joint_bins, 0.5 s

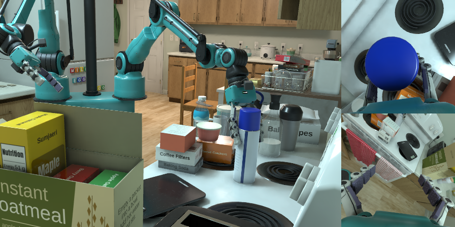R joints 19 5 134 51 74 78, 508 -140 257, 51 62 -60, 86 -38 34, 116. L joints 21 51 115 8 64 162, 774 437 140, 46 5 -89, 10 -100 0, 65. Torso joints 259. Camera 1653 -45 464, -93 25 -25, 25 97 3

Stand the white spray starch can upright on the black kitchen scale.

128 128 128 128 128 128 255 126 116 108 127 128 130 122 128
